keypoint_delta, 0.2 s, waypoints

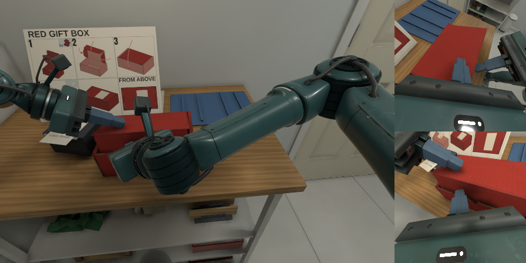R -148 302 303, -55 51 66, 77 -1 64, 0. L -182 269 352, 78 56 29, 35 0 -94, 0. Base. Camera 408, 0 64 77, 100 0 0

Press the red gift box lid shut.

R500496498497500497503500503 L500505501501502494499502502 B500500500
